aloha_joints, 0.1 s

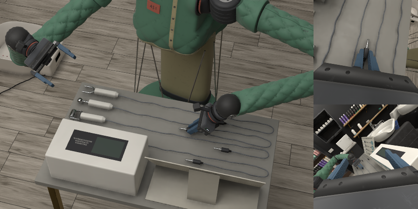R joints 45 33 -16 117 -80 64 3, 717 -110 330, 20 97 -12, 88 -23 -42, 110. L joints 72 86 -83 135 -79 50 -35, 527 303 18, 14 -59 -80, -97 -24 0, 14. Torso joints 528. Camera 1683 736 1595, -58 -29 -76, -44 90 -1
[1.251, 1.494, -1.456, 2.360, -1.386, 0.875, -0.602, 0.13, 0.789, 0.573, -0.282, 2.042, -1.391, 1.122, 0.055, 1.00, 0.528]

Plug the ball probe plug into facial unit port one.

[1.261, 1.479, -1.445, 2.409, -1.527, 0.847, -0.351, 0.00, 0.789, 0.573, -0.281, 2.042, -1.390, 1.122, 0.055, 1.00, 0.528]
